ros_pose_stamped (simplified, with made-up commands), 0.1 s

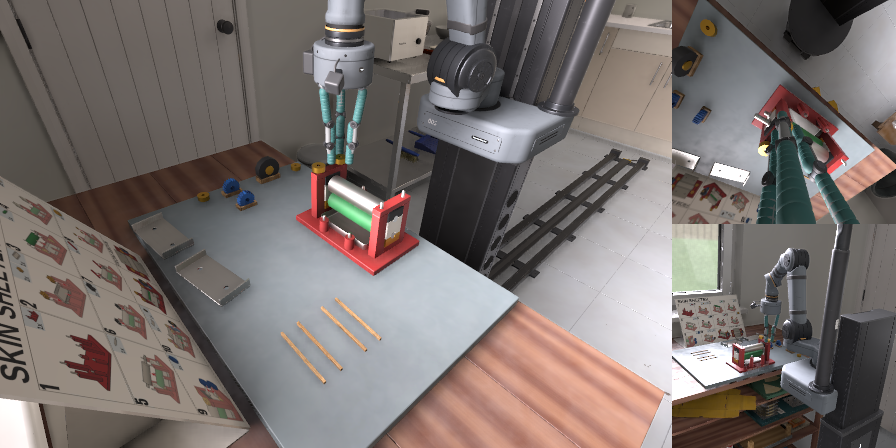R 473 -10 148, 0 0 -100, -99 14 0, 24. Base. Camera 914 474 467, -54 -60 -60, -76 65 3
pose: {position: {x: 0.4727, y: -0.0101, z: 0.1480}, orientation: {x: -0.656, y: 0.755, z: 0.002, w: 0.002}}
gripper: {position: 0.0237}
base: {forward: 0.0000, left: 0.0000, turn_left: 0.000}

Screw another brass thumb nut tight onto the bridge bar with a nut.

pose: {position: {x: 0.4727, y: -0.0099, z: 0.1491}, orientation: {x: -0.473, y: 0.881, z: 0.001, w: 0.002}}
gripper: {position: 0.0127}
base: {forward: 0.0001, left: 0.0000, turn_left: 0.000}
